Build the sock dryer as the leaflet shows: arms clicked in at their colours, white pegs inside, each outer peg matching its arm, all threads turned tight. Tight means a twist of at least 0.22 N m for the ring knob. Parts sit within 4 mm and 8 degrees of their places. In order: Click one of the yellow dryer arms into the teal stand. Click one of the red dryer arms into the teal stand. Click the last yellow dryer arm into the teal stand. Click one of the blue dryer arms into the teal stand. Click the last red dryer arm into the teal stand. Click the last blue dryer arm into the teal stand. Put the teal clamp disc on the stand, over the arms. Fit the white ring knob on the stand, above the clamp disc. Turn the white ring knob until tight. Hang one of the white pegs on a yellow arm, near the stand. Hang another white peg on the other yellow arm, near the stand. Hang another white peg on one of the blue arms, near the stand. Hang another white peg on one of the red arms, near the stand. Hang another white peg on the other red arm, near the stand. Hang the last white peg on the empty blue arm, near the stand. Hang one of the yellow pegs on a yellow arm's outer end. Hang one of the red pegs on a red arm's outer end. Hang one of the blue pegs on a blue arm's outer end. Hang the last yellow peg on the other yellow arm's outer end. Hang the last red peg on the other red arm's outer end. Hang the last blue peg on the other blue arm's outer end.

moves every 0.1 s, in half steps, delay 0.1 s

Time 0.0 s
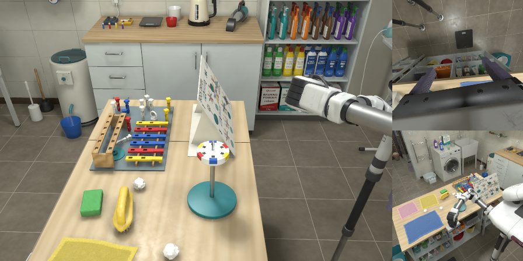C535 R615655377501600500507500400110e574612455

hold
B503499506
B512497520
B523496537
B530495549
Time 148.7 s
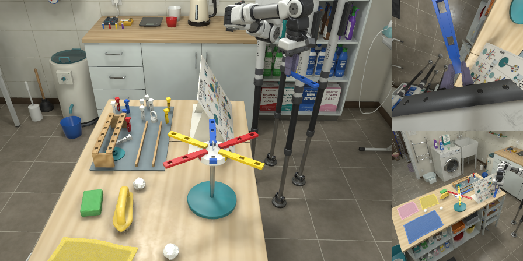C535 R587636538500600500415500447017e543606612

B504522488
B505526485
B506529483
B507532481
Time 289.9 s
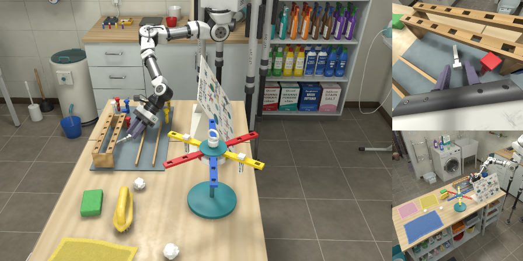C535 R431715554439563452439501579034e444644663

hold
hold
hold
hold
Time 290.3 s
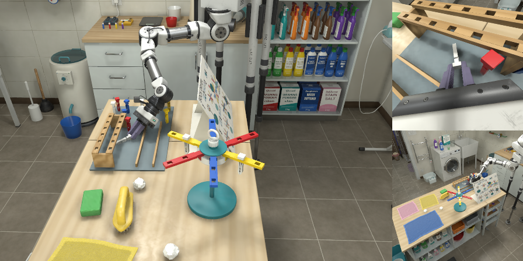C535 R431716554439564452439501579019e444645663

R502498500
R506488503
R513478509
R520466516
R524456520
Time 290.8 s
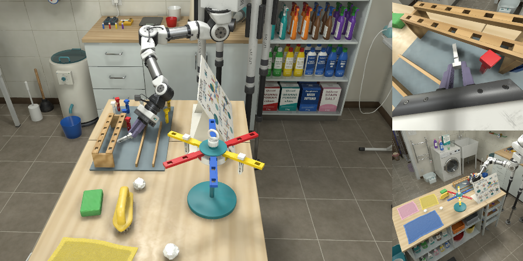C535 R432714555439564452439501579019e444644664

R524452522e498464514
R526452519e499460512
R524448518
R519446512500498500500
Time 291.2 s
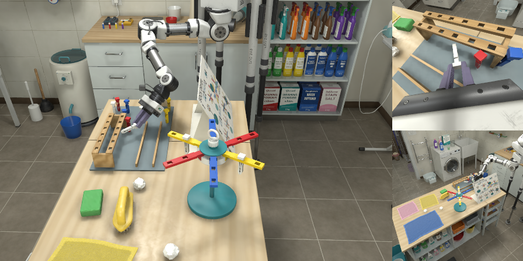C535 R438704559439563452439501579019e443636667

R522444496504484496500
R528446481509466491500
R537452468517450486500
R544458461521438486500
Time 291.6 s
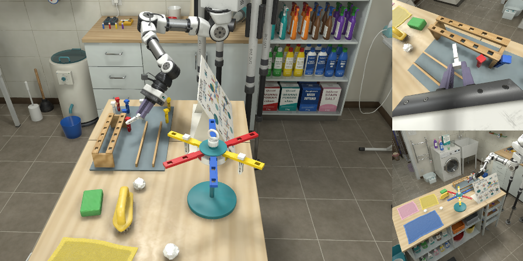C535 R443692559448567447429500571019e443628672

R548460461523432487500
R548460463523432489500
R548458463525432491500
R548458463525430493500
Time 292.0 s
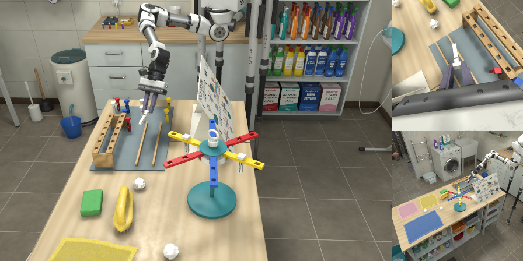C535 R453683551481580443405499530019e445620672

R547460465526430497500
R545460469526430501500
R545460471525430505500
R543462471523432510500
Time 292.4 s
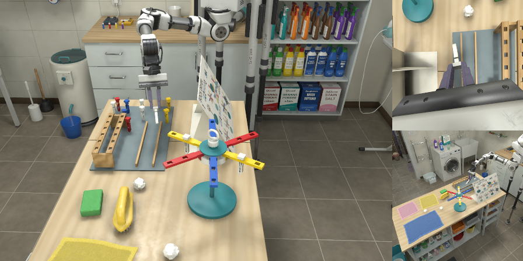C535 R463673543510590457402501479019e448622658

R541462471522432514500
R539462470522432516500
R537466470520432518500
R535468468516432520500
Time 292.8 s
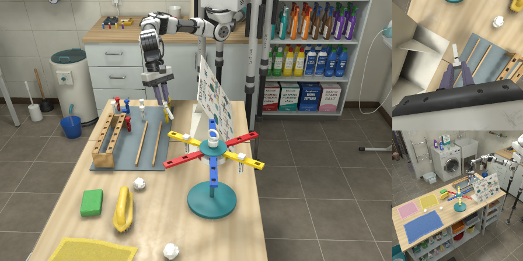C535 R472665537518596481426501433019e460621638

R531468469513432523500
R531468467511432525500
R534468460507432527500
R537468456503432528500
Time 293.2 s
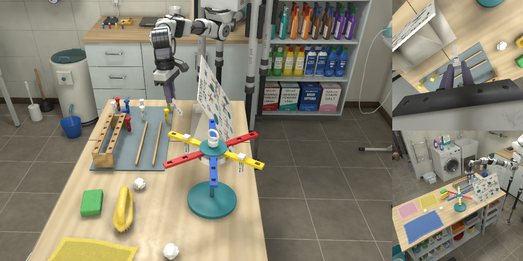C535 R479658530508600498468501405019e480618619

R537468452501432528500
R537470450497432528500
R538474446493432527500
R538476444491432525500
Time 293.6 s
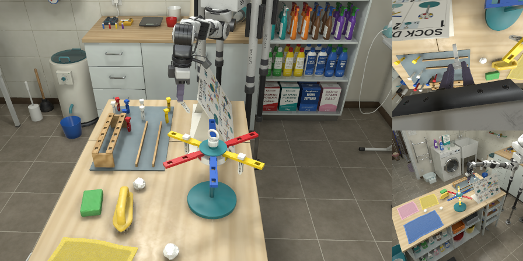C535 R488651520489599498519500402019e505617608

R540478443488432523500
R542478441484432524500
R544478441480432520500
R546480441480430516500
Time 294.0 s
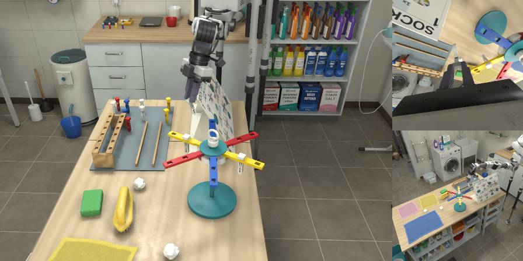C535 R497646508476595480565501424019e512615607

R548480441477430513500
R550482440475432511500
R548484445475432507500
R547488449476436505500
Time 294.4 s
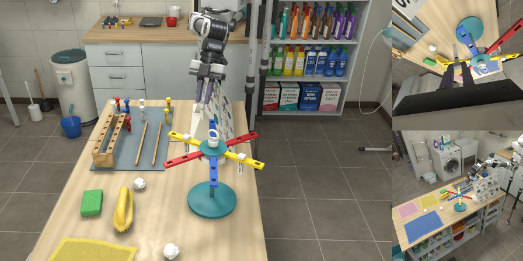C535 R507642496483587454594501466019e505613609

R533502466484460502500
R514518484492484499500
R503516494
hold
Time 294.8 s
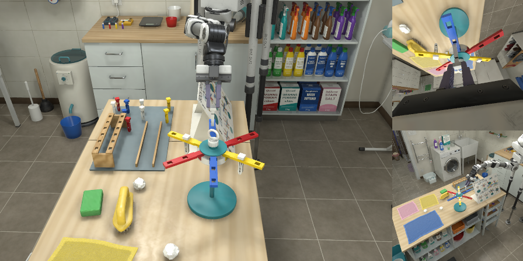C535 R515642488498581441600500497019e501615610

hold
hold
R500508500502498500500
R500516498504498500500
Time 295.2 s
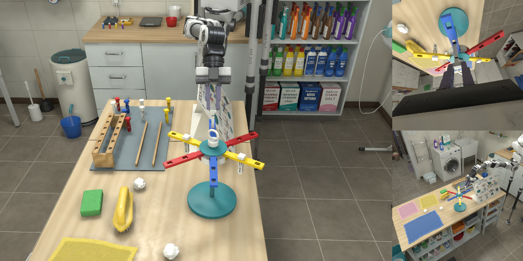C535 R515643488498581441600500497019e501616610

R502522498
R500526500
R498534500
R500542500
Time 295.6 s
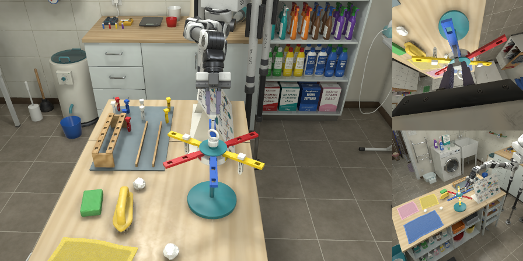C535 R515648488499582442600500498019e501618609

R500550500
R500550500
R500538500
R498524500
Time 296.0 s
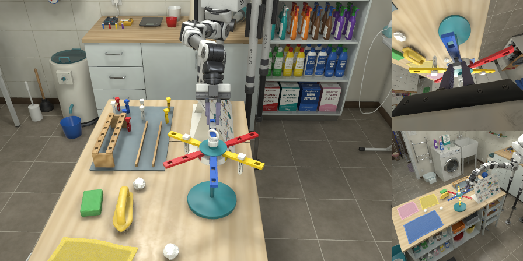C535 R515659488499582442600500498019e497622609

R498512500
R500504500
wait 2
R500500500500500500511
hold
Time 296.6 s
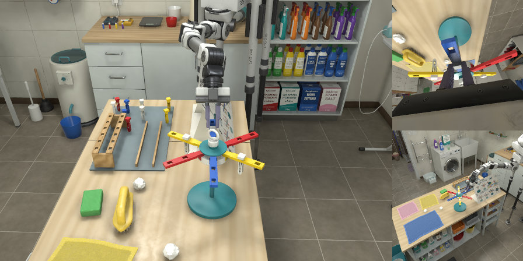C535 R515661488499582442600500498019e496623609

hold
hold
hold
hold
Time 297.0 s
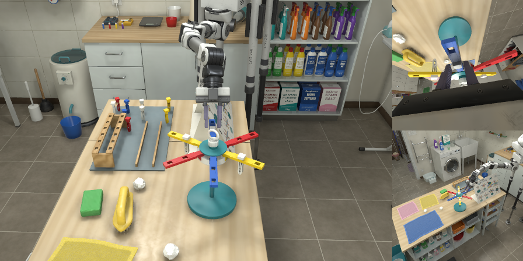C535 R515661488499582442600500498030e496623609

R500498500
R500488500
R500472500500500500503
R495446507
R486430520502502500500
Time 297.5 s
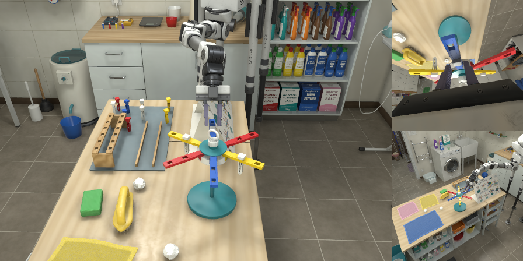C535 R515658488499582442600500498030e497622609

R465446548506508499500
R444478576512514499500
R431498590516516498500
R429506592516516498500
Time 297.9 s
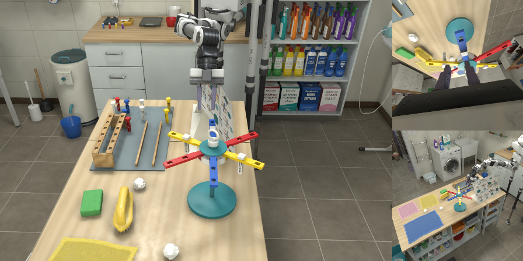C535 R507648497496584446600500492033e489614616

R433518592514514499500e420494563
R433526592512514499500e422504563
R433534590514516497500
R433536590516516496500
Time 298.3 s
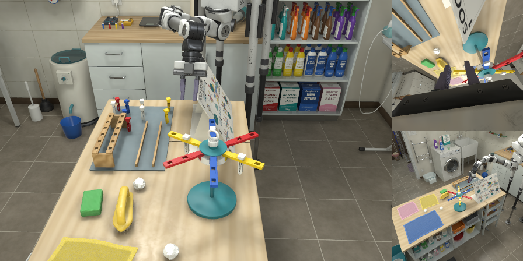C535 R493650517491589455598500481033e472612629

R435540589517518494500
R437544589517520494500
R437546587517520494500
R437548587517520494500
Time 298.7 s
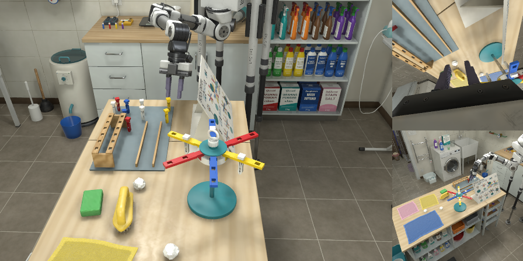C535 R479659536489594467595500468033e460612643

R439548587517520492500
R441548585515518492500
R441550585515516492500
R441550585515516492500
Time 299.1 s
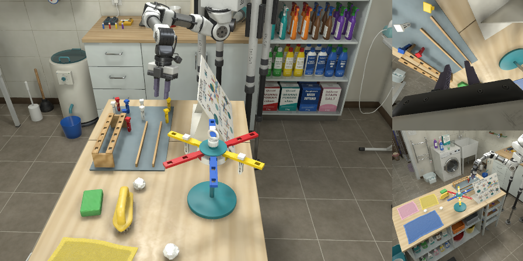C535 R465669555490597479589500455033e452614656

R441548583513518493500
R441548583513518493500
R441548585513516493500
R443548583513516491500
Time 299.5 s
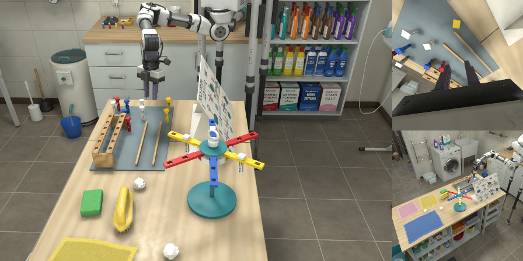C535 R452680573494599490583500444033e446618669

R448548576511516491500
R454544563509514493500
R474538539
R490530515
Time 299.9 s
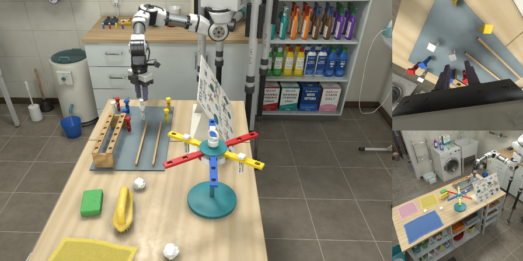C535 R441690590499600499576500434033e443623680

R496518502502500500500
R500506500
R500500500500500500500
R500498500
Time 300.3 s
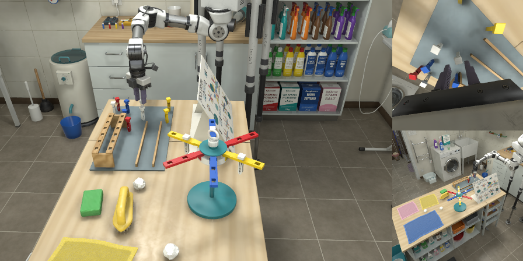C535 R439694591500600500575500434033e442625681

hold
hold
R502510500500498500500
R502520498500494500500
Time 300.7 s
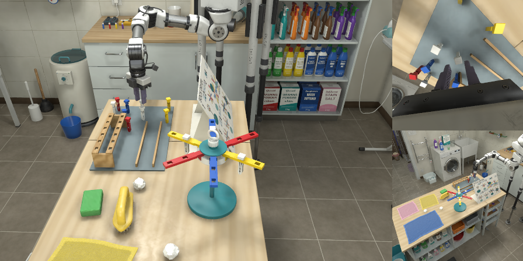C535 R439694591500600500575500434033e442625681

R502528498500494500500
R502532498500496500500
R502528500
R500522500
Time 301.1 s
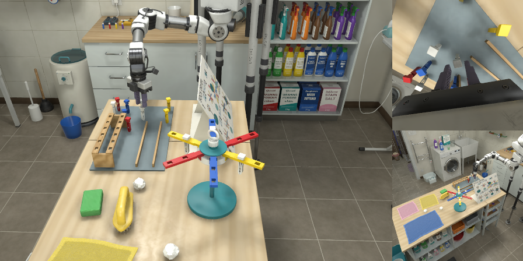C535 R440699591500600500577500437033e442628681

R500512500
hold
hold
R500500500500500500467
hold
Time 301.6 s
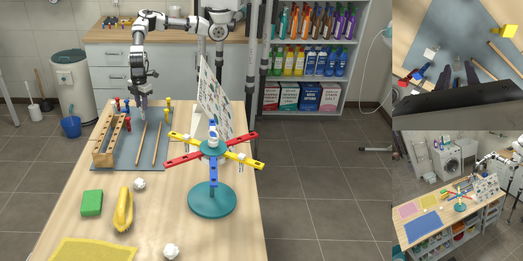C535 R440702591500600500578500437033e441629681

hold
hold
hold
hold
hold
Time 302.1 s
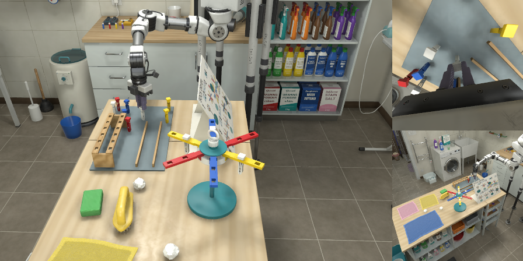C535 R440702591500600500578500437019e441629681

hold
R500492500
R500480500
R500458500
R500430500
R504408500
